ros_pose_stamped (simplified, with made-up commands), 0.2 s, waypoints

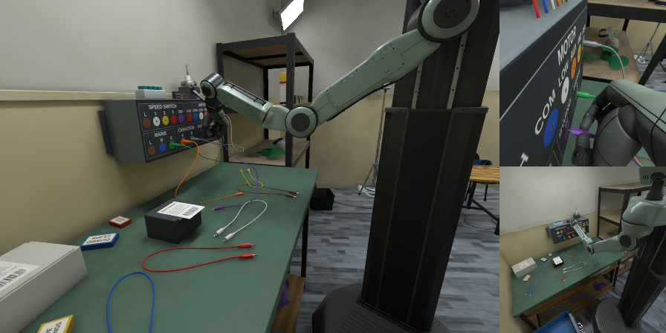R 281 -733 1020, 24 -43 -87, -96 -23 -16, 0, tips 22 43 129, 25 67 131, 8 54 76, -14 52 68. Base. Camera 868 90 1173, -69 -67 -28, -69 73 -3
pose: {position: {x: 0.2805, y: -0.7332, z: 1.0202}, orientation: {x: 0.747, y: -0.614, z: 0.239, w: 0.091}}
gripper: {position: 0.0000}
thumb: {thumb_x: 0.0216, thumb_y: 0.0429, thumb_z: 0.1286}
index: {index_x: 0.0248, index_y: 0.0667, index_z: 0.1314}
middle: {middle_x: 0.0081, middle_y: 0.0542, middle_z: 0.0763}
ring: {ring_x: -0.0135, ring_y: 0.0515, ring_z: 0.0678}
base: {forward: 0.0000, left: 0.0000, turn_left: 0.000}

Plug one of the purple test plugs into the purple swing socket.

pose: {position: {x: 0.2835, y: -0.7437, z: 1.0200}, orientation: {x: 0.746, y: -0.614, z: 0.240, w: 0.092}}
thumb: {thumb_x: 0.0267, thumb_y: 0.0677, thumb_z: 0.1135}
index: {index_x: 0.0295, index_y: 0.0438, index_z: 0.1151}
middle: {middle_x: 0.0082, middle_y: 0.0535, middle_z: 0.0761}
ring: {ring_x: -0.0135, ring_y: 0.0515, ring_z: 0.0679}
base: {forward: 0.0001, left: 0.0000, turn_left: 0.000}
